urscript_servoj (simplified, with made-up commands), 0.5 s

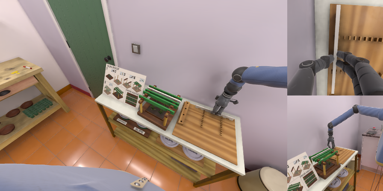R joints 101 30 -126 87 -59 10 -31, 858 -236 46, 2 0 -100, -100 3 -2, 4, tips 0 -14 176, 15 12 178, -15 12 178. Torso joints 748. Base. Camera 131 32 746, 63 33 -71, 46 -89 -1
servoj([1.7700, 0.5237, -2.2056, 1.5240, -1.0343, 0.1727, -0.5435])
rq_move(249)
set_thumb([0.000, -0.014, 0.176])
set_index([0.015, 0.012, 0.178])
set_middle([-0.015, 0.012, 0.178])
set_torso([0.748])
set_base([0.000, 0.000, 0.0000])

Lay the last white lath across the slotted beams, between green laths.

servoj([1.8841, 0.5437, -2.1767, 1.5780, -1.1182, 0.2391, -0.5284])
rq_move(255)
set_thumb([0.000, 0.012, 0.163])
set_index([0.015, -0.009, 0.168])
set_middle([-0.015, -0.009, 0.168])
set_base([0.000, 0.000, -0.0002])
